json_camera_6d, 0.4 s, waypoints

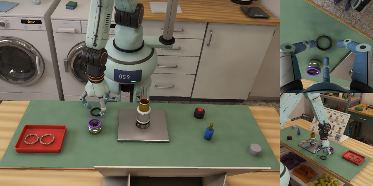R -176 63 1079, -5 78 62, 100 7 -1, 58, tips 0 -37 140, 32 18 139, -32 18 139. Base. Camera 764, 5 -79 -62
{"arm": {"position": [-0.176, 0.063, 1.079], "rotation": [0.053, -0.621, 0.782, 0.997, 0.071, -0.011], "gripper": 0.058, "thumb": [0.000, -0.037, 0.140], "index": [0.032, 0.018, 0.139], "middle": [-0.032, 0.018, 0.139]}, "base": [0.000, 0.000, 0.000]}

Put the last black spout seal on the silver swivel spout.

{"arm": {"position": [-0.177, 0.066, 1.081], "rotation": [0.122, -0.614, 0.780, 0.991, 0.114, -0.066], "gripper": 0.059, "thumb": [0.000, -0.037, 0.140], "index": [0.033, 0.019, 0.139], "middle": [-0.033, 0.019, 0.139]}, "base": [0.000, 0.000, 0.000]}
